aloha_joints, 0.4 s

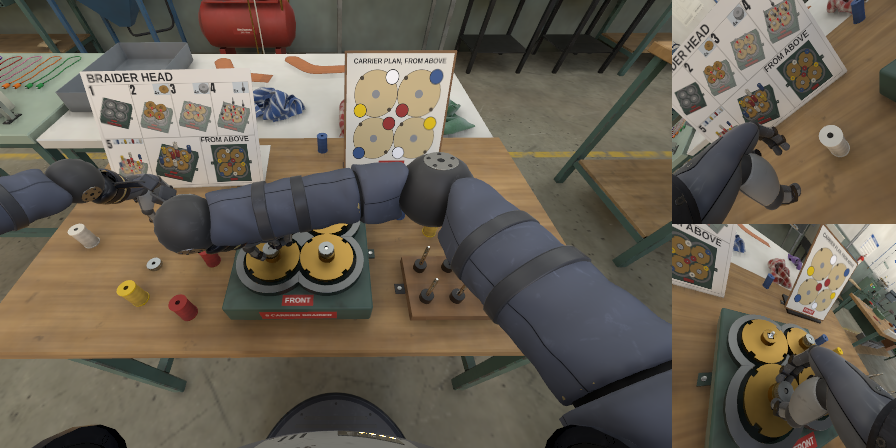R joints 81 -14 -93 88 55 -115 132, 430 133 110, 0 0 -100, 82 -58 0, 23, tips 14 27 124, 23 63 125, 7 67 125, -10 41 62, -22 40 56. L joints 85 72 -104 96 62 -41 41, 570 419 61, 0 0 -100, -100 -4 0, 50, tips 15 -14 124, 24 -79 126, 6 -79 125, -10 -40 66, -21 -39 59. Torso joints 686. Base. Head 0 52. Camera 126 0 571, 62 0 -78, 0 -100 0
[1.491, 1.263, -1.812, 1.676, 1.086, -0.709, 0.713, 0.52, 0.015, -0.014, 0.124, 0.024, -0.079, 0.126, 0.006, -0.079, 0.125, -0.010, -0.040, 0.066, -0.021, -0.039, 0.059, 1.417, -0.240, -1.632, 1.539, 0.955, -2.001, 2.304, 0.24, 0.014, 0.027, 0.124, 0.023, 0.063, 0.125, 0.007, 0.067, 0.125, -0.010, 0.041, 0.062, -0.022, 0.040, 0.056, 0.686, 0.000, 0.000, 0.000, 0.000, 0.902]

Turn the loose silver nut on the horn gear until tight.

[1.494, 1.264, -1.811, 1.680, 1.086, -0.712, 0.714, 0.52, 0.015, -0.014, 0.124, 0.023, -0.080, 0.126, 0.006, -0.080, 0.125, -0.010, -0.040, 0.066, -0.021, -0.039, 0.060, 1.519, -0.347, -1.722, 1.327, 1.261, -2.013, 2.648, 0.09, 0.015, 0.031, 0.123, 0.023, 0.062, 0.124, 0.006, 0.063, 0.124, -0.010, 0.040, 0.061, -0.021, 0.040, 0.056, 0.685, 0.000, 0.000, 0.000, 0.001, 0.902]
